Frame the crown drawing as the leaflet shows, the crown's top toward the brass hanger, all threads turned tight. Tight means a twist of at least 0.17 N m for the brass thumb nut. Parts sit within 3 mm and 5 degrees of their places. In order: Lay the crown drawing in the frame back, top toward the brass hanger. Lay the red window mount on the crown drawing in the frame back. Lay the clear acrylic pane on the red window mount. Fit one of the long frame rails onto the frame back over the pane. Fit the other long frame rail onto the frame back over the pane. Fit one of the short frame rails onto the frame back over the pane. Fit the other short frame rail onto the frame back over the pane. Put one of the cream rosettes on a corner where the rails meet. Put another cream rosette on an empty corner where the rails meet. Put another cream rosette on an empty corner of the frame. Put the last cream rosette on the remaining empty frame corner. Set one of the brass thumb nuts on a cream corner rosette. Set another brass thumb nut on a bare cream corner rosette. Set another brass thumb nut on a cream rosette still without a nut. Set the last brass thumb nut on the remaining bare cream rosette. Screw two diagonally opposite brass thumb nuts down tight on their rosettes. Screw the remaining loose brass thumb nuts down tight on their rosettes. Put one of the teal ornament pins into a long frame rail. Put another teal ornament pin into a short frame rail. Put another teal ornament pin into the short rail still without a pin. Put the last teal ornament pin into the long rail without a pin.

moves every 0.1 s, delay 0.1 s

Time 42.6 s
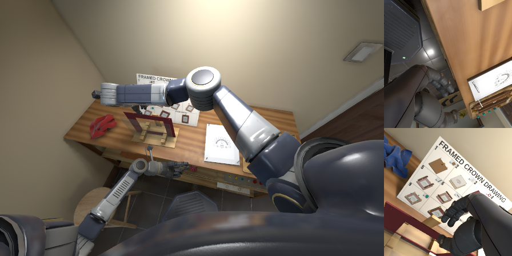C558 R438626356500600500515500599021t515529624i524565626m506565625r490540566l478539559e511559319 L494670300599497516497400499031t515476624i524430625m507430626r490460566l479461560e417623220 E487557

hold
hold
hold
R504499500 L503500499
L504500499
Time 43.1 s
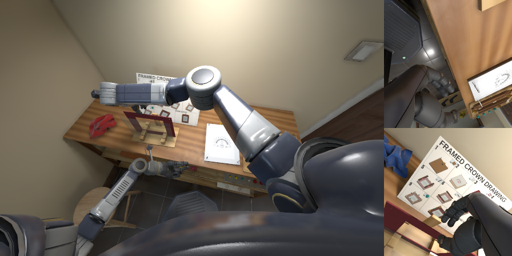C558 R438625356500600500515500599021t515529624i524565626m506565625r490540566l478539559e511560319 L495669300599496516497400499031t515476624i524430625m507430626r490460566l479461560e417623219 E487557

hold
R502499499
hold
hold
R501505499
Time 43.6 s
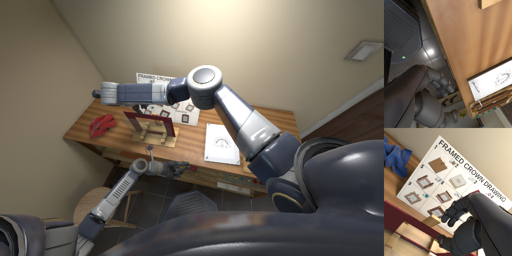C558 R438625356500600500515500599021t515529624i524565626m506565625r490540566l478539559e512560319 L495669300599496516496400499031t515476624i524430625m507430626r490460566l479461560e417624220 E487557

R502514498
R502519498
R502519499500500499500
R501515499
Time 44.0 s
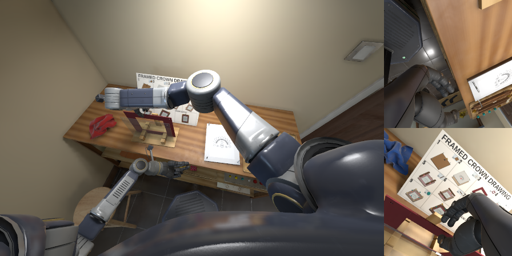C558 R438630355500600500515500599021t515529624i524565626m506565625r490540566l478539559e511563319 L495669300599496516497400499031t515476624i524430625m507430626r490460566l479461560e417624220 E487557

R501512499
R501506499
hold
R502500499 L501499500
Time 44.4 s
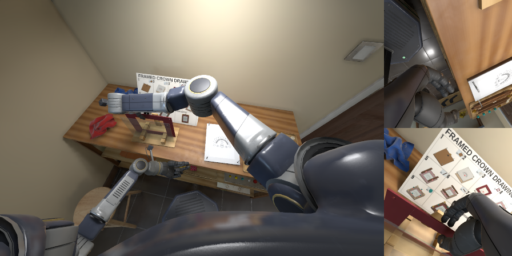C558 R438636356501600500515500599021t515529624i524565626m506565625r490540566l478539559e510566318 L495669300599496516496400499031t515476624i524430625m507430626r490460566l479461560e417624220 E487557

Rt500505500i500494500m500495500
hold
Ri500494500m500495500 L501500499
Rt500504500i500494500m500495500
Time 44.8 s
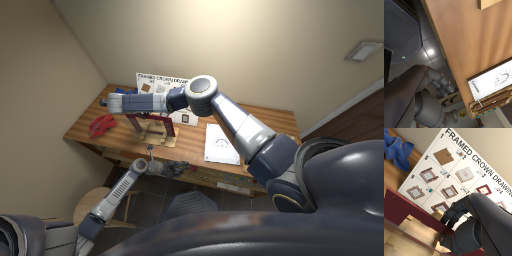C558 R438636356501600500515500599013t515533624i524560626m506561625r490540566l478539559e510566318 L495669300599496516497400499031t515476624i524430625m507430626r490460566l479461560e417624220 E487557

Rt500504500i500494500m500495500
Ri500494500m500495500
Rt500504500i500494499m500495500
R501499499t500504500m500495500
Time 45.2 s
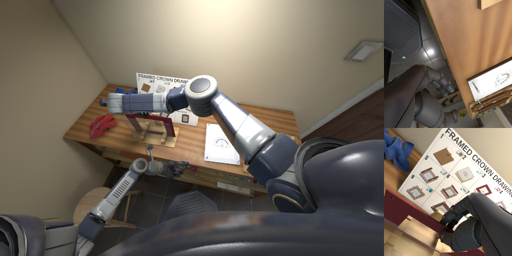C558 R438636355501600500515500599003t515536624i524554626m506555625r490540566l478539559e510566318 L495669300599496516496400499031t515476624i524430625m507430626r490460566l479461560e417624220 E487557

Rt500502499i500498499m500497499
Rt501516494i497491497m499493496r500500498l501500499
Rt504530485i496485493m499488492r500500497l501500497
Rt505537479i494480490m498484489
Rr500500497
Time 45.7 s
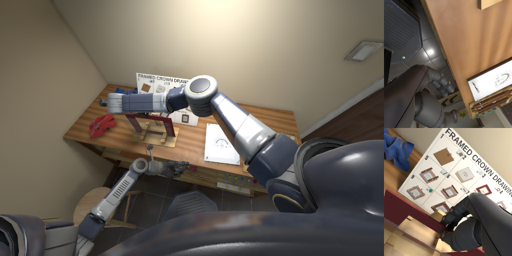C558 R438636355501600500515500599000t515539624i524551626m506552625r490540564l479539558e510566318 L495669300599496516496400499031t515476624i524430625m507430626r490460566l479461560e417624220 E487557

Rt504537480m497484491r500500497l500500498
Ri493480490l500500498
R501496499r500500497l500501498
R501487499e501490501
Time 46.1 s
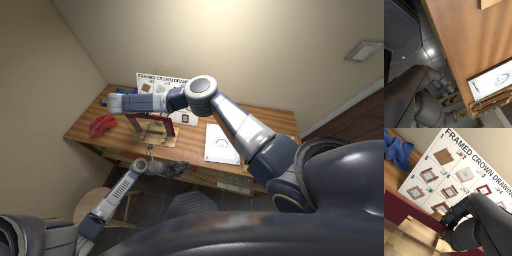C558 R438636355501600500515500599000t515540624i524551625m506552624r490540561l479540555e510566318 L495669300599496516496400499031t515476624i524430625m507430626r490460566l479461560e417624220 E487557

R502477499t506536480m499483490r500501497l500501498
R502470499
R501465499
R501458499r500501498l500501498
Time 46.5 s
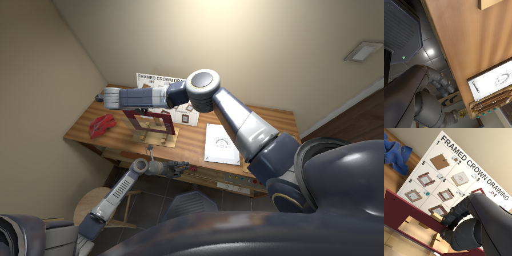C558 R438628355501600500515500599000t515540624i523551626m506552625r490540558l478541553e511561319 L495669300599496516496400499031t515476624i524430625m507430626r490460566l479461560e418624220 E487557

R502453499e503475501
R502451499e503475500
R502450499i495479489r499502499e501475498
R501449499
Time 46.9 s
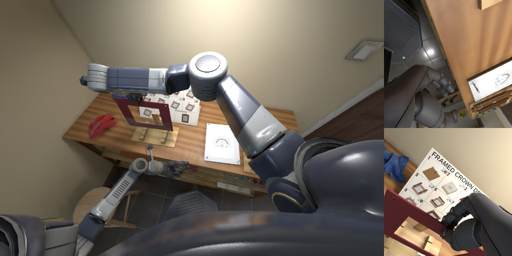C558 R438608355501600500515500599000t515540624i523551626m506552625r490541556l478542551e513551320 L495669300599496516497400499031t515476624i524430625m507430626r490460566l479461560e417623220 E487557

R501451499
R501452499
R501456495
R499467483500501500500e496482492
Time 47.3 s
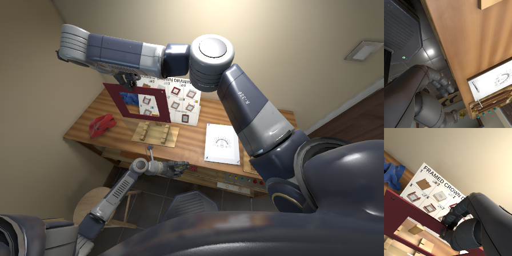C558 R438589355501600500515500599000t515540624i523551626m506552625r490543556l478542551e512541318 L495669300599496516496400499031t515476624i524430625m507430626r490460566l479461560e417624220 E487557

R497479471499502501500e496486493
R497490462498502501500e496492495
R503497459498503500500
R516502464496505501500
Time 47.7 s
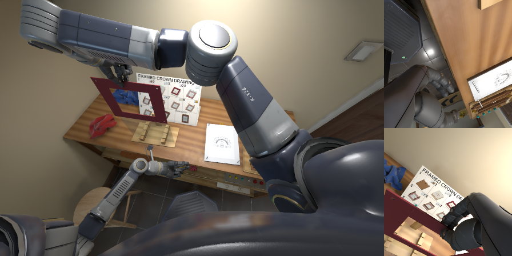C558 R437577345500600498517502599000t515540624i523551626m506552625r490543556l478542551e511535315 L495669300599496516496400499031t515476624i524430625m507430626r490460566l479461560e417624220 E487557

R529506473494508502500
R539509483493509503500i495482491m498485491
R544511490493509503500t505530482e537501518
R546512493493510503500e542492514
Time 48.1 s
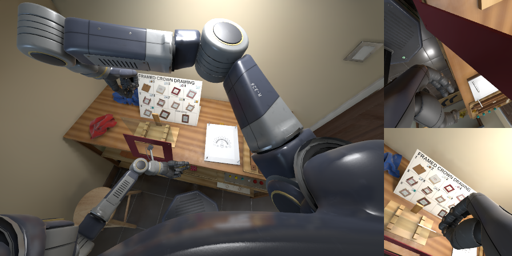C558 R447579332497600492527509596000t515546622i523549625m506548623r490543556l478542551e519536320 L495669300599496516496400499031t515476624i524430625m507430626r490460566l479461560e418624220 E487557

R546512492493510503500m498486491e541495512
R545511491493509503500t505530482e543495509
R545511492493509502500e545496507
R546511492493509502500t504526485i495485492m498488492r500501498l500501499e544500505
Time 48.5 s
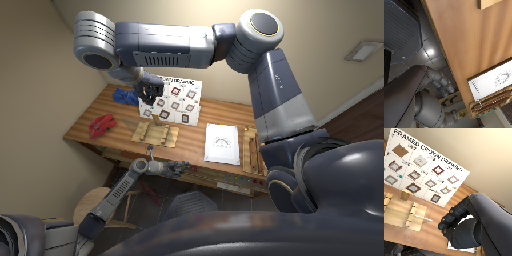C558 R466584329490598483539520590000t516547622i524549625m506548623r490543556l478542551e537534326 L495669300599496516497400499031t515476624i524430625m507430626r490460566l479461560e417624220 E487557

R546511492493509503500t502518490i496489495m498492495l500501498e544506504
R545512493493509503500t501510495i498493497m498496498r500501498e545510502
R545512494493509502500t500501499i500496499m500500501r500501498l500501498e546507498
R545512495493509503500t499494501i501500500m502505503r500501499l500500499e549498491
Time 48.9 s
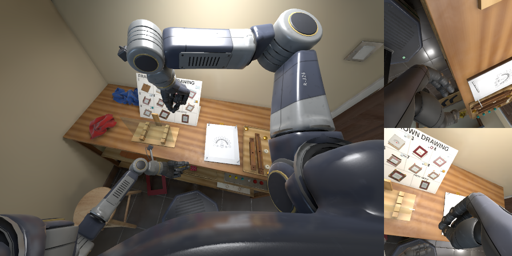C558 R485589326483595475550530581000t515548621i524550625m503546622r490543554l478543549e557535328 L495669300599497516497400499031t515476624i524430625m507430626r490460566l479461560e417624220 E487557

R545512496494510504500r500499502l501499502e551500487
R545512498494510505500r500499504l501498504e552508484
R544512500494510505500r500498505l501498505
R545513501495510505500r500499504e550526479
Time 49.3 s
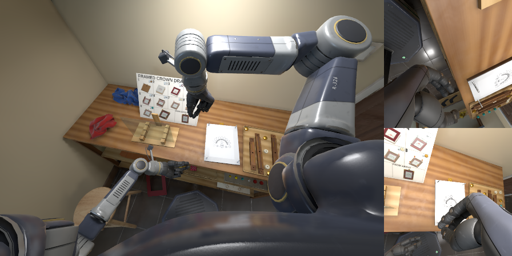C558 R504595325473591470559541570000t515543622i525551625m505549625r490543555l478542550e579537323 L495669300599497516497400499031t515476624i524430625m507430626r490460566l479461560e417624220 E487557

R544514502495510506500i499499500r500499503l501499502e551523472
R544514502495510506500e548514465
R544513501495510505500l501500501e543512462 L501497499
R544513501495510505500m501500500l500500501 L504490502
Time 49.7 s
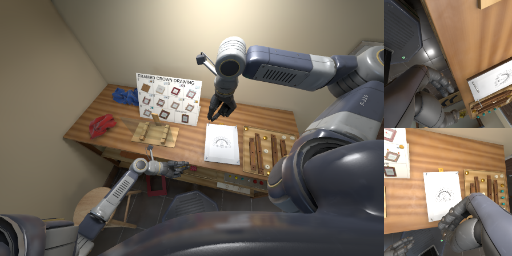C558 R523600326460586467564551557000t514542622i525550626m505551625r490541560l479540554e601545311 L495669300599497516497400499031t515476624i524430625m507430626r490460566l479461560e417624220 E487557

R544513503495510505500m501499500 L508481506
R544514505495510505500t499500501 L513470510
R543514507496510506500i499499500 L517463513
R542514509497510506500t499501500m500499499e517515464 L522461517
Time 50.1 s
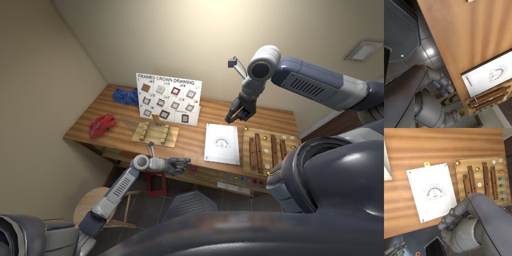C558 R541606329448579468567561542000t514542622i524550626m506551625r490541560l478540555e617554293 L498661303599497516497400499031t515476624i524430625m507430626r490460566l479461560e418624222 E487557

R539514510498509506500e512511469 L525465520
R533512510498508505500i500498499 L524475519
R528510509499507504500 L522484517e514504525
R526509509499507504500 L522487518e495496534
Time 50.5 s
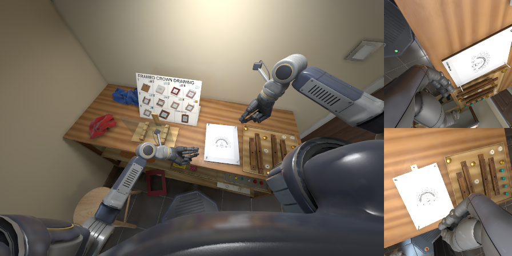C558 R558612334437573472566569530000t514542623i524549625m506551625r490541560l478540555e622560279 L508647311599497515497400500031t515476624i524430625m507430626r490460566l479461560e428629230 E487557

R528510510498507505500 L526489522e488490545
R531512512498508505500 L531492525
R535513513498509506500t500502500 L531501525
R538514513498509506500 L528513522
